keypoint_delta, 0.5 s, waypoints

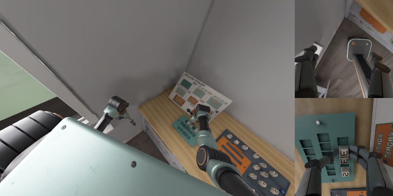R 362 803 315, 1 100 2, 81 -2 59, 28, tips 0 -23 145, 12 22 147, -12 22 146. L -162 690 287, 0 100 0, 92 0 -39, 126, tips 0 75 145, 12 -74 147, -12 -74 147. Base. Camera 844, 0 81 58, 100 0 0

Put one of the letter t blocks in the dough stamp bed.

R525449461497500496501500505t500500500i500500500m500500500 L500500500 B500500500
